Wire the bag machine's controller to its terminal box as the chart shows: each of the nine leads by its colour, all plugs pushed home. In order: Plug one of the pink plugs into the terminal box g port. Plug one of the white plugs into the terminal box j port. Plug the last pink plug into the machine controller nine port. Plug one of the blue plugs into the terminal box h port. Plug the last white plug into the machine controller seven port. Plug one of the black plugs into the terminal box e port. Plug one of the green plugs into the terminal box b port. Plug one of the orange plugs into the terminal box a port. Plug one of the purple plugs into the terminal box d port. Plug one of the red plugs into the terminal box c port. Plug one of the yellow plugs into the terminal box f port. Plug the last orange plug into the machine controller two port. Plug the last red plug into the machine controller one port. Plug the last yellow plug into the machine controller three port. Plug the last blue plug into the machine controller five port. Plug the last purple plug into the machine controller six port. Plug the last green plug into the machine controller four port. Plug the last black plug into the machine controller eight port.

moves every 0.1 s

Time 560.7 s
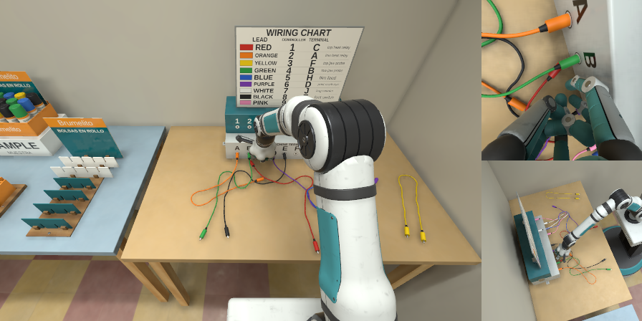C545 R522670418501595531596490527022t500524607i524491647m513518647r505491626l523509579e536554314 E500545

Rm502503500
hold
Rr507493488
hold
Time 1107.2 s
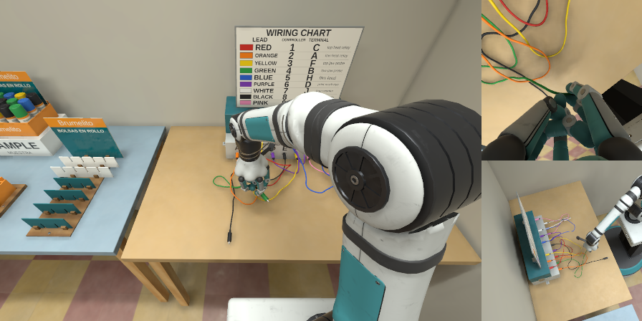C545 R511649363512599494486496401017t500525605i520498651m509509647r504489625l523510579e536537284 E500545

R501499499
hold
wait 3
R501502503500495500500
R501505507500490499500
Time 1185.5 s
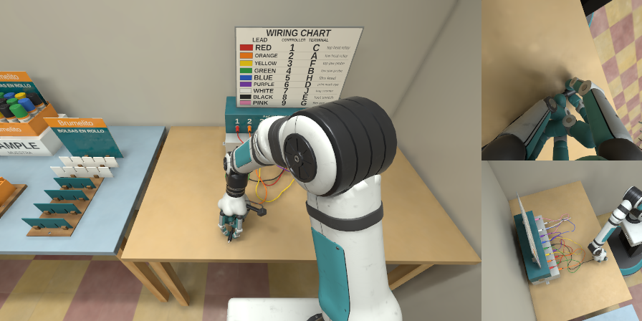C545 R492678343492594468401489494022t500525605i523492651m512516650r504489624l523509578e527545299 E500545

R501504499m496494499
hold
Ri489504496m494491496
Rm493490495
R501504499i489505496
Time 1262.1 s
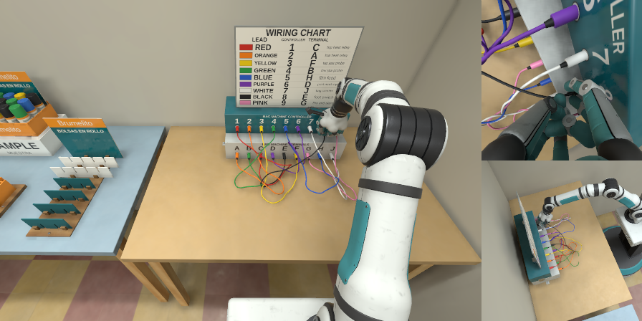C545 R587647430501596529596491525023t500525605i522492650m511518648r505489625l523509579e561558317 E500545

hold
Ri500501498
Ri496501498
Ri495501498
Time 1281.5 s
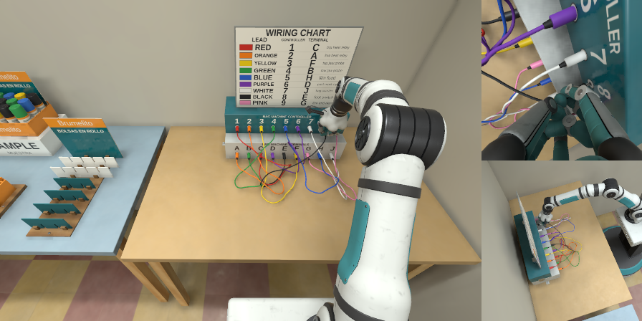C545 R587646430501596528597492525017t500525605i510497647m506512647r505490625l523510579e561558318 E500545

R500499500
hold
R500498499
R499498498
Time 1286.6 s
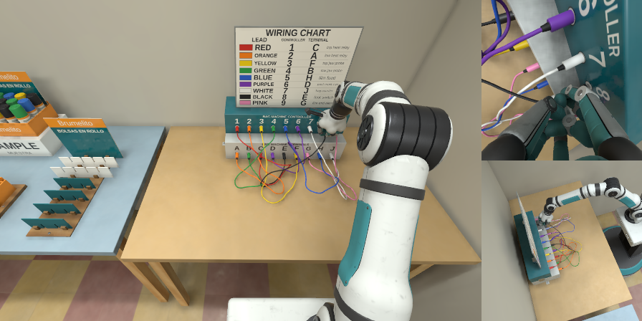C545 R586647431501594535597490524017t500525606i509498646m505512647r505490625l524509579e561556316 E500545

Ri501498501
Rt500503493i502497502
Ri502496502
Ri502500501
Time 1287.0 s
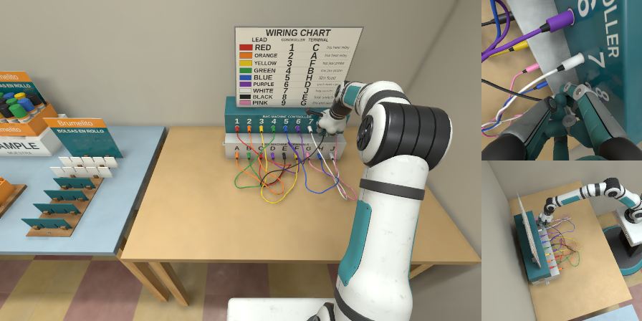C545 R586647431501594535597490524014t500525605i511492648m506506645r505490625l524510579e561556316 E500545

Rt500503494i501505500
Rt500503495i499510498
hold
hold
R501500501t500503494i497506497
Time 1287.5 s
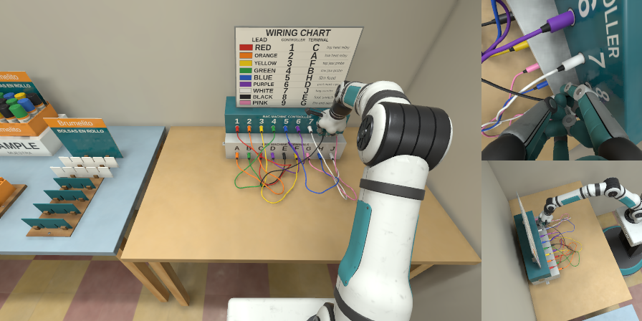C545 R586647431501594535597490524014t500525605i511494648m506507645r505490625l523510579e561556316 E500545

Ri496509496
R501500502i496511495
R501500503i495512495
R501500503t500503494i495512495
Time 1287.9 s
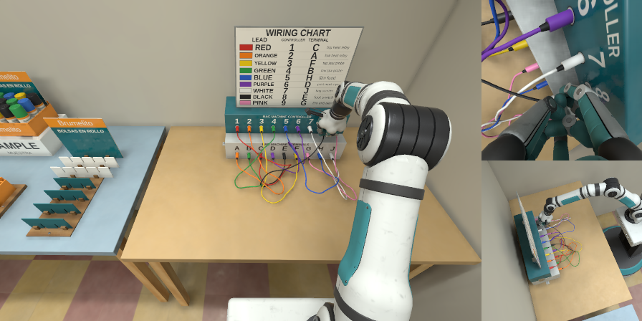C545 R587647432501594535597490524014t500525606i509494646m504507645r505489625l524509579e561557316 E500545

R501500503t500503494i495512495
hold
hold
hold
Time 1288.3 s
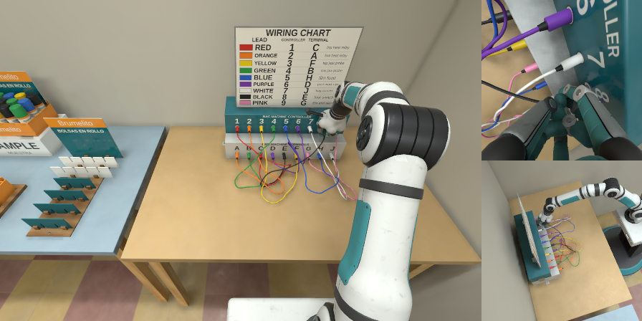C545 R587648432501594535597490524014t500525605i507495645m503508645r505490625l524510579e561557317 E500545

hold
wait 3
R500499503
R501499505
R501499506
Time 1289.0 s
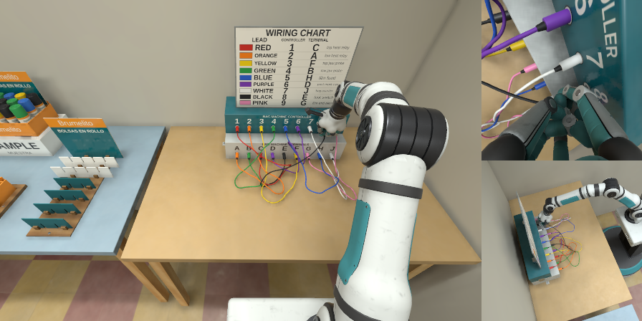C545 R587648433501594535597490524014t500525605i505495644m502508644r505490625l523510579e561558317 E500545

R501499506
R500499507
R500499507i509503505
R501500505i512506505
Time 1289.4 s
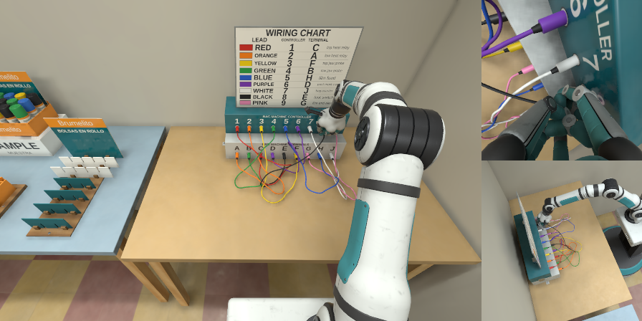C545 R587648434501594535597490524014t500525605i505495645m501508644r504489625l524509579e561559318 E500545

Ri515507506
Rt500503494i518506506
hold
Ri518506506
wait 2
R500499502
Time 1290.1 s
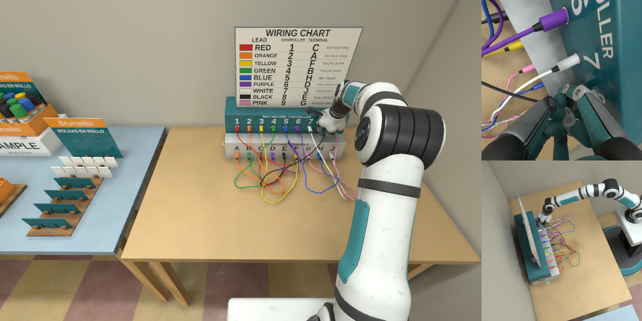C545 R587648434501594535596490524014t500524606i507494646m503508645r505489625l524509579e561558319 E500545

R500499499
R499499497
R499498496
R500498497i497503498m505495499
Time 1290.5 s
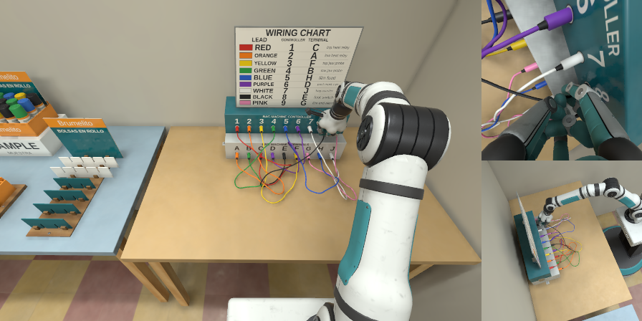C545 R587648432501594535597490524017t500525605i514495649m509509647r505490625l524509579e561557316 E500545

R500498497i491504495m502495498
Rt500503495i487505493m500495498
Ri487506493
Ri488507492m499495498
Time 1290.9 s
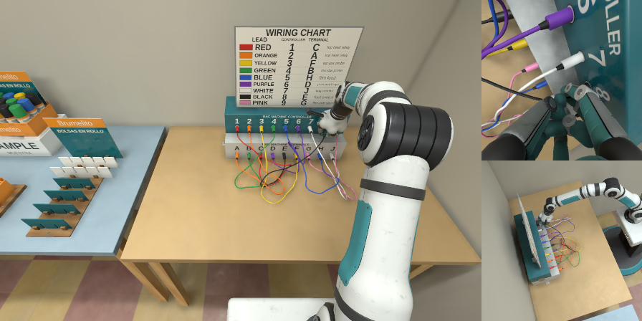C545 R587648431501594535597490524017t500525605i510495647m509510647r505490625l523509579e561556315 E500545

Rt500503494i489508492m499495498
hold
hold
hold
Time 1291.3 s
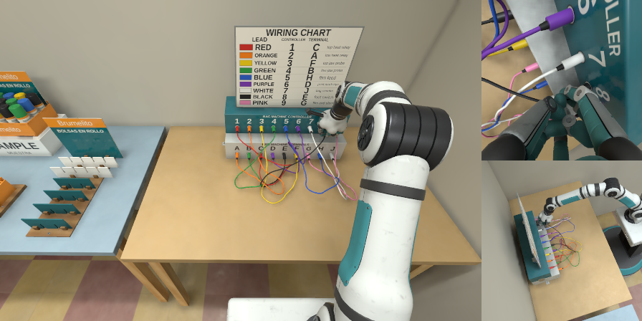C545 R587648431501594535597490524017t500524606i507497645m508511648r505489625l524509579e561556315 E500545

Rt500503494i506498501m504505500
Rt500504494
Ri506498501m504505500
Rt500503494i506498500m504505500
Ri507499500m505506500
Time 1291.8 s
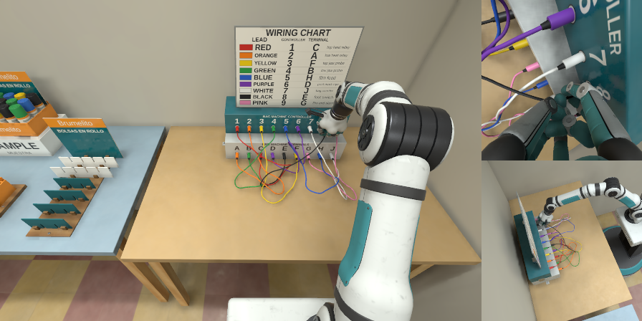C545 R587647431501594535597490524021t500525605i513495646m512516647r505490625l523510579e561556315 E500545

Ri506498500m504505501
Rt500503494i506498500
Rt500503495i506498500
Ri506498499m501501500
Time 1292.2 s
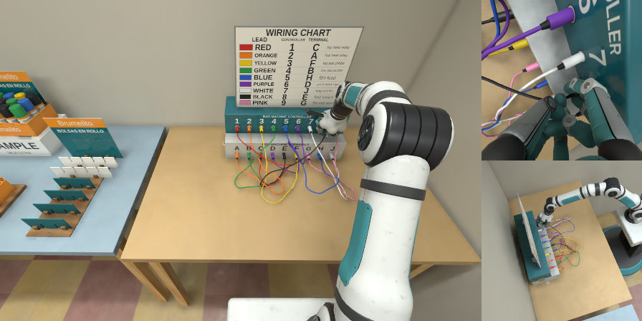C545 R587647431501594535597490524025t500525606i519493645m516520648r505489625l524509579e561556315 E500545

Ri507498501m501502499
hold
hold
R500489493
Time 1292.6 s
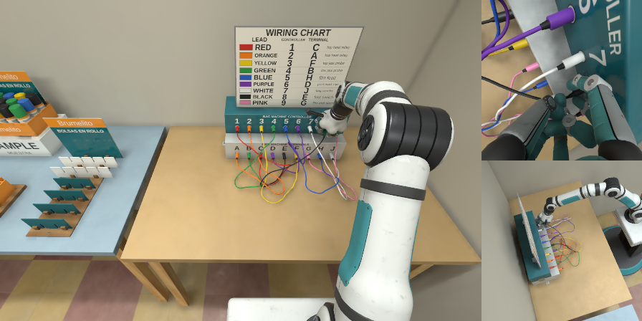C545 R587647431501594535597490524027t500524607i526491646m517522647r505489624l524509578e561556315 E500545

R500480485499500500500
R500477476497500500500
R500481472495500500500t500503494
R500485476495500500500
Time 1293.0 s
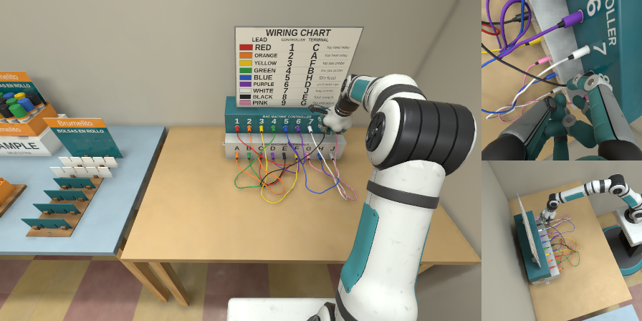C545 R587639422501595531596490524027t500525605i526491646m517522647r505489625l523509579e560550308 E500545

R501490482496500500500t500503494
R501495490m500501499
Rt500504494
Rm500501500
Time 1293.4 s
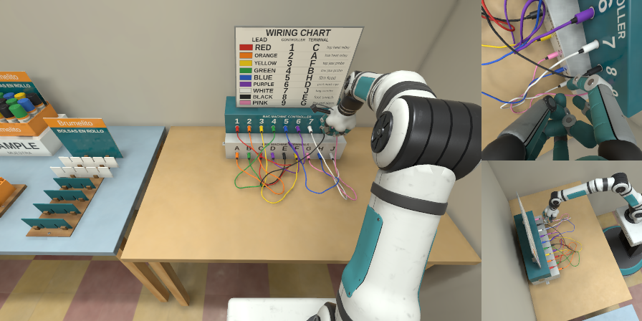C545 R587637417501596528596491525027t500524607i526491646m517523646r505489625l524509578e559548305 E500545

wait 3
Rt500503494
Rt500503494
hold
hold
R500489499503499500500t500503494
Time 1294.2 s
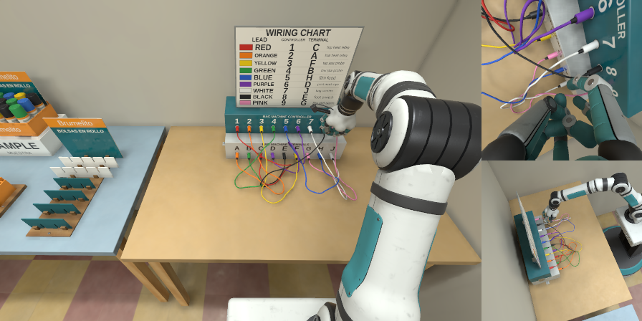C545 R587637417501596528596491525028t500525606i526491646m517523647r505489625l523509578e559548305 E500545

R499478500508499500500
R499468500512499500500
R498463501515499500500
R498463502515498500500
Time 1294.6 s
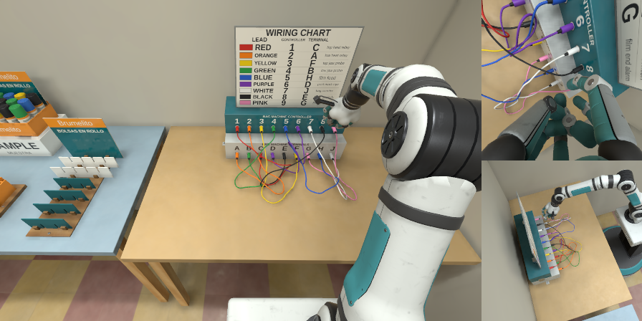C545 R586624418501590544596487524027t500525606i526491646m517523647r505489625l523509579e557543296 E500545

R498468502513498500500
R499476501509499500500t500503494
R500483500506500500500
R500490500504500500500t500503494
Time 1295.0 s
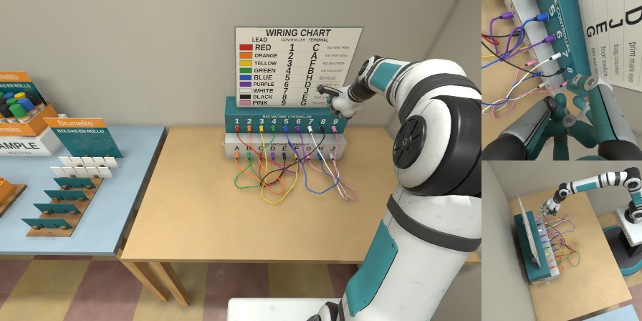C545 R585613420501583556596483524027t500525606i526491646m517523647r505489625l523509579e555540290 E500545

hold
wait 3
Rt500504493
hold
hold
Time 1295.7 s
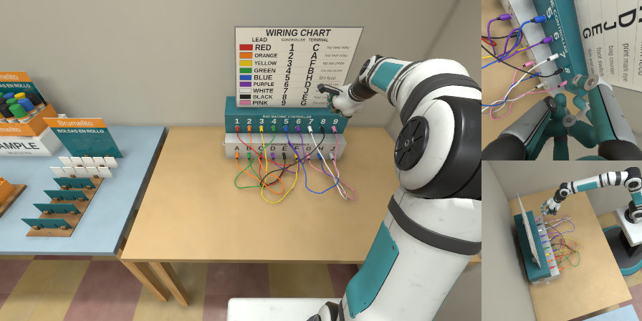C545 R585612420501582558596483524028t500525606i526491646m517523647r505489625l523509579e555539289 E500545

R490499499
R478499499
R465499499t500503494
R458498499
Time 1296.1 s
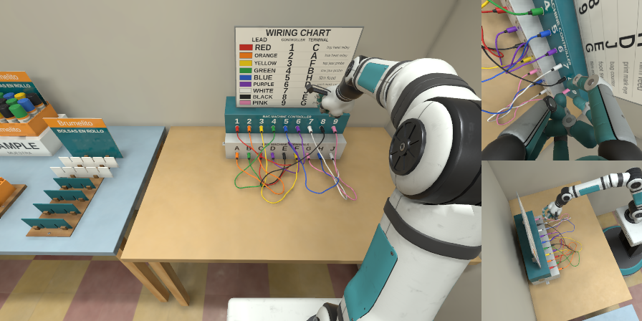C545 R574612420501582558596482524028t500525607i526491646m517523647r505489625l524509578e553538287 E500545

R453498499
R453499499
R458499499
R466499500
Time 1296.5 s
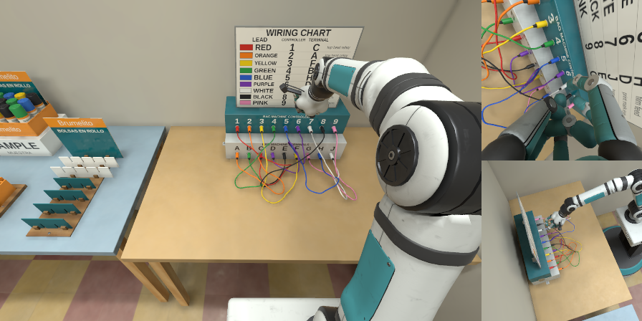C545 R555612420501582558596482523027t500525605i526491646m517523647r505490625l523509579e548537285 E500545

R475499499t500503494
R483499499
R491499499t500503494
hold
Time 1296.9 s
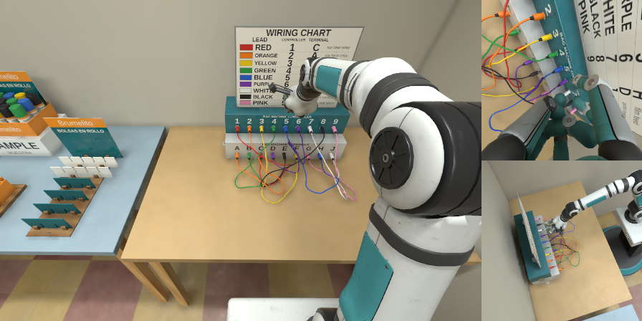C545 R548612421501582558596482524027t500525606i526491646m517523647r505489625l524509578e546537285 E500545

hold
hold
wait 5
R502499498
hold
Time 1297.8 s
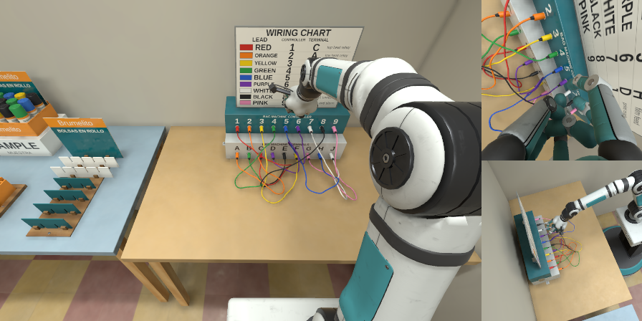C545 R548612420501582557596482524027t500525606i526491646m517523647r505489625l524509578e546537285 E500545

hold
hold
R489499499
R476499499
R464499499500499500500
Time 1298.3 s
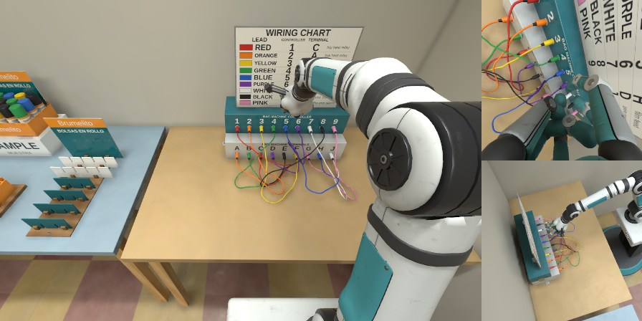C545 R543612420501582557596482524027t500525605i526491646m517523647r505489625l523509579e545537285 E500545

R456499500
R451499500
R450498499
R456498499
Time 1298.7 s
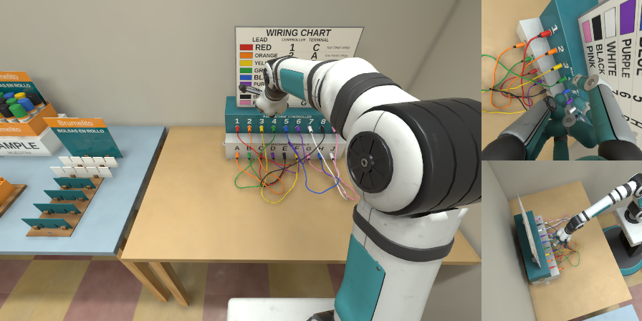C545 R522612421501582557595482524027t500525606i526491646m517523647r505489625l523509578e540538287 E500545

R463499499
R473499499
R482499499
R491498499
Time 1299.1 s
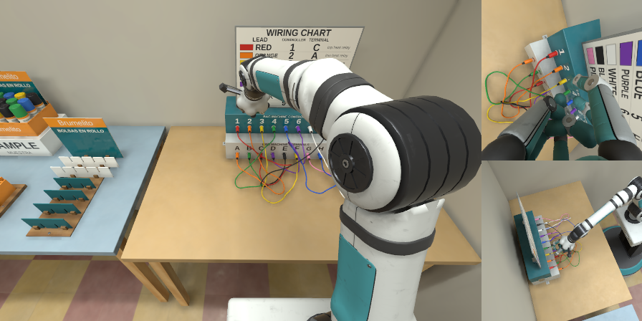C545 R509612421501582557595482524027t500525606i526491646m517523647r505489625l523509579e537539289 E500545

hold
hold
hold
hold
hold
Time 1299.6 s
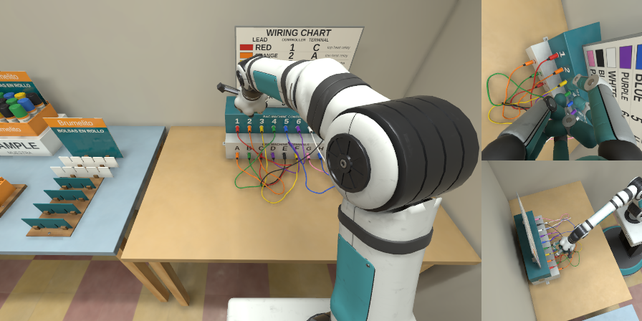C545 R508612421500582557595482524027t500525606i526491646m517523647r505489625l524509578e537539289 E500545

hold
R504499487498500500500t500482516i567479497m492489486r491517506l468489560
R507499474496500500500t500462526i579475489m495493489r485524509l407470573
R510497463494500500500t500457525m498496488r485526507l369457553
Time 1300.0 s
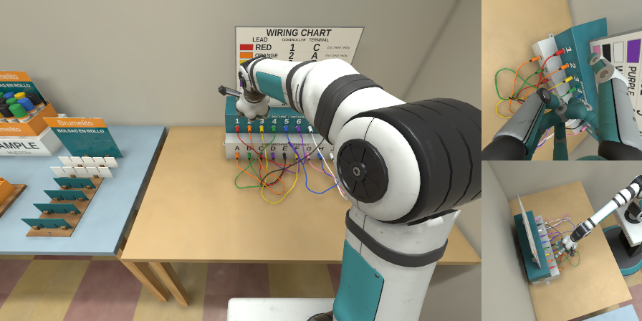C545 R510612413500584554595483525005t500502628i586472647m511515636r489503635l521499617e538538285 E500545

R512497455492500500500t500463515i534489484m504505495r490519501l370461529
R513497451492500500500t500487496i513496491m506508497r493515499l378471500
R513498449491501500500t500488497i511496491m506509499r492513500l450487476
R513498449491501500500t500488501m507510504r492512504l482495487
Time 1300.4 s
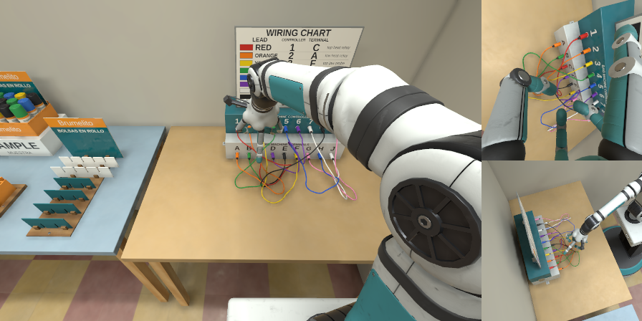C545 R515612392501590544596487526041t500472634i609464632m517523633r483523633l396466637e542534271 E500545

R513498450491500500500t500487506m507510508r493511508
R512498454491500500500t500488511m507509511r495507509
R510498461492500500500t500489510m507510510r495507508l494498494
R508499471494500500500t500489506m507509507r493510507l496499496
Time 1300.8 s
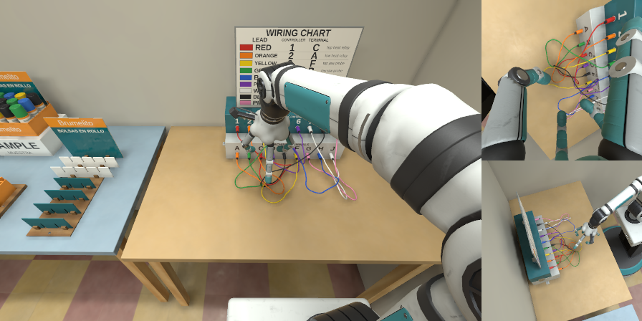C545 R519611374500594534595490528069t500457645i613463629m526535645r476533643l390465632e546533257 E500545

R506499480496500500500t500489502m507509503r492511504l496499496
R504499489t500489500m507509501r492511502l498499498
Rt500489500m507510500r492510501
Rt500488500m507510500r493510500
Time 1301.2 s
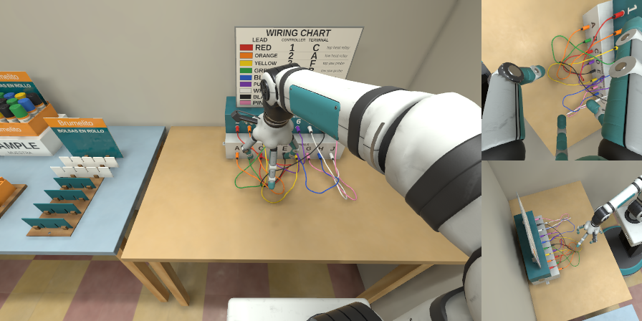C545 R520611370500595531595490528097t500443646i613463629m533546647r467546647l390464632e547533253 E500545

Rt500488500m507510500r493510500l496499496
Rt500488500m507510500r493510500
Rt500489500m507510500r493510500
Rt500489500m507510500r493510500
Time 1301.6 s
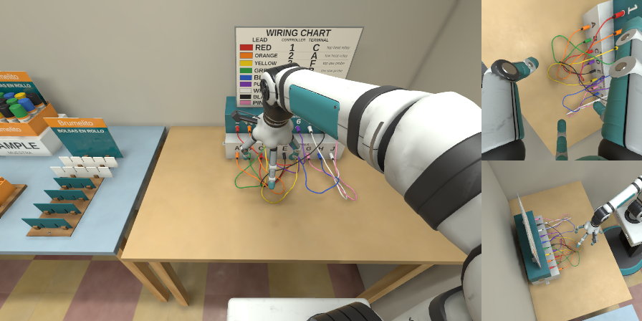C545 R520611370501595531595490528126t500429647i613463629m542557647r459557647l390465632e547533254 E500545

Rt500488500m507510500r493510500l498499497
Rt500489500m507510500r493510500
Rt500490500m507510500r493510500
Rt500493501m506508500r494508500l498499498
